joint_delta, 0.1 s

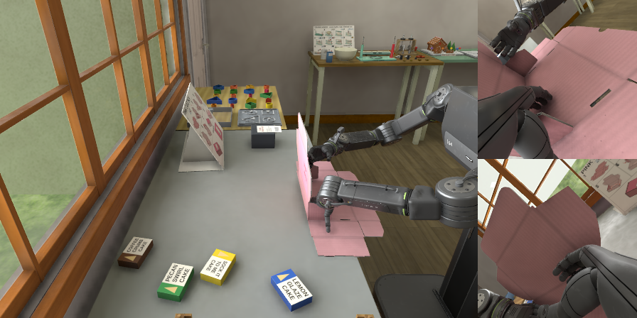R joints 23 39 -33 100 113 -18 24, 558 -84 121, 7 100 3, 100 -7 0, 44, tips 13 11 104, 18 68 106, 3 67 105, -10 68 102, -25 69 92. L joints 79 34 -94 69 120 -59 -68, 571 117 6, 0 0 -100, 2 100 0, 81, tips 13 23 96, 18 -102 96, 4 -102 97, -11 -102 95, -23 -98 78. Torso joints 701. Base. Camera 816 990 706, 3 -88 -48, -100 -3 -2

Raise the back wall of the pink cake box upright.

R498489507487508489491501t500501500i500500500m500500500r500500500l496501500 L484489500479496505487500t500500500i500500501m499500501r500500500l500499499 B500500500
